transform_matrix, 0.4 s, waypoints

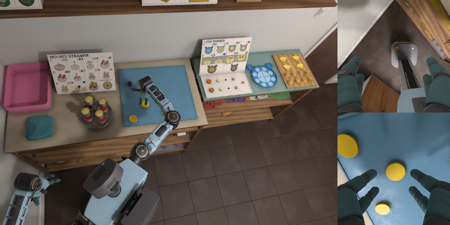R 319 -628 102, 0 1 -100, 51 -86 -1, 58, tips 19 -37 131, 19 37 131, -19 37 131, -19 -37 131. L 328 177 348, 0 0 -100, 0 -100 0, 112, tips 19 66 131, 19 -66 131, -19 -66 131, -19 66 131. Base. Camera -115 73 1607, 14 -43 -89, -82 -55 14
right matrix: 0.861 0.509 0.003 0.319 0.509 -0.861 0.009 -0.628 0.007 -0.006 -1.000 0.102; gripper: 0.058; thumb: 0.019 -0.037 0.131; index: 0.019 0.037 0.131; middle: -0.019 0.037 0.131; ring: -0.019 -0.037 0.131
left matrix: 1.000 0.000 -0.002 0.328 0.000 -1.000 0.001 0.177 -0.002 -0.001 -1.000 0.348; gripper: 0.112; thumb: 0.019 0.066 0.131; index: 0.019 -0.066 0.131; middle: -0.019 -0.066 0.131; ring: -0.019 0.066 0.131
base: 0.000 0.000 0.000

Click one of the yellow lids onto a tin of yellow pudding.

right matrix: 0.874 0.487 0.000 0.308 0.487 -0.874 0.000 -0.638 0.001 0.000 -1.000 0.096; gripper: 0.059; index: 0.019 0.038 0.131; middle: -0.019 0.038 0.131
left matrix: 1.000 0.000 -0.001 0.328 0.000 -1.000 0.000 0.178 -0.001 0.000 -1.000 0.348
